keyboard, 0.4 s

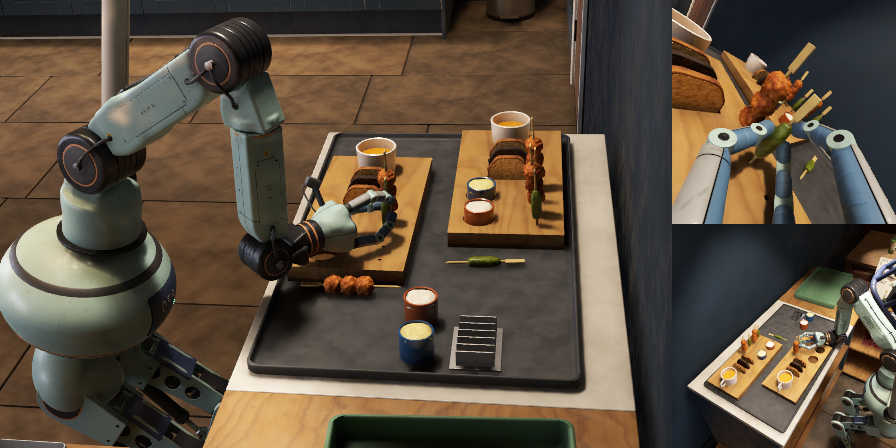R 23 939 1686, 83 1 55, 55 -17 -82, 20, tips 0 -21 147, 15 9 146, -14 8 146. Base. Camera 1837, -4 50 87, 100 7 0

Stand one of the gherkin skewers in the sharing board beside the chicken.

> d1 f2 s1 x15 index 0 -1 0 middle 0 0 1
